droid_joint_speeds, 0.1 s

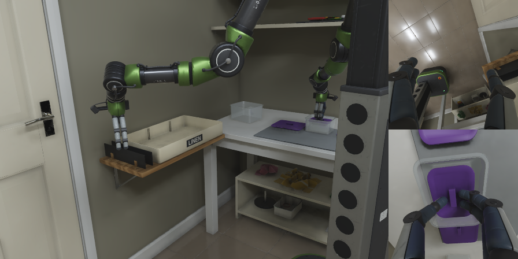R joints 38 14 53 -38 -40 -120, 438 -553 89, -1 0 -100, -26 97 0, 21, tips 0 -20 145, 12 19 146, -12 19 146. L joints 55 21 68 40 -77 103, 450 623 235, 2 1 -100, 96 -29 2, 126, tips 0 75 145, 12 -74 147, -12 -74 147. Torso joints 842. Base. Camera -596 1038 598, 78 -55 -30, -59 -81 -4

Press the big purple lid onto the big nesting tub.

[0.00, -0.04, 0.12, 0.06, -0.06, -0.07, 0.82, 0.000, 0.000, 0.000, 0.000, 0.000, 0.000, 0.000, 0.000, 0.000, 0.00, 0.00, 0.00, 0.00, 0.00, 0.00, 0.00, 0.000, 0.000, 0.000, 0.000, 0.000, 0.000, 0.000, 0.000, 0.000, 0.000, 0.000, 0.000, 0.00]
